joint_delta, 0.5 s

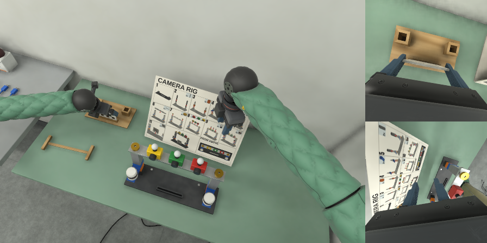R joints 99 62 -95 108 -86 91 -72, 732 -375 316, 0 0 -100, -88 -48 0, 40. L joints 60 42 -75 107 43 -78 65, 802 142 71, 44 0 -90, 1 -100 0, 99. Torso joints 728. Base. Camera 269 -314 978, 55 9 -83, 28 -96 8

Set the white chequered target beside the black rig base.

L507502503508508490500489 B500500500
